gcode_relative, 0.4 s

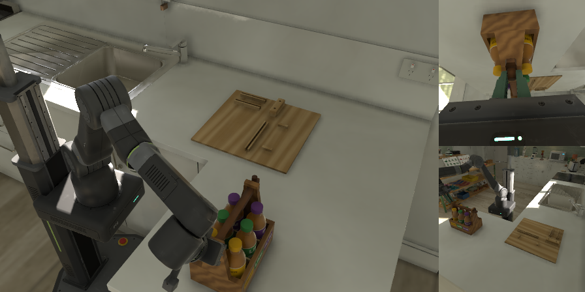R 590 -214 1123, 6 60 -80, -100 8 -1, 14. Camera 827 -724 1924, -29 70 -65, 92 39 0

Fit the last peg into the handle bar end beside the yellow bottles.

G91 G1 X0.0 Y0.0 Z0.0 A0.0 B0.0 C0.0 S27.2
